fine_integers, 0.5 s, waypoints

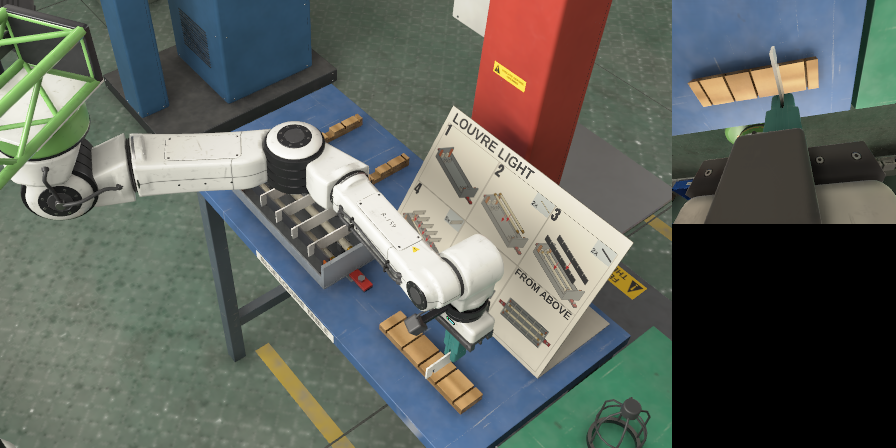R 406 -652 925, 0 0 -100, -51 -86 0, 2. Base. Camera -341 -747 2061, 61 25 -75, 37 -93 -1
40573,-65220,92480,30260,-8300,5,214,0,0,0

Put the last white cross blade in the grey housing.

50869,-48792,93929,30294,-8328,-38,14,20,2,0
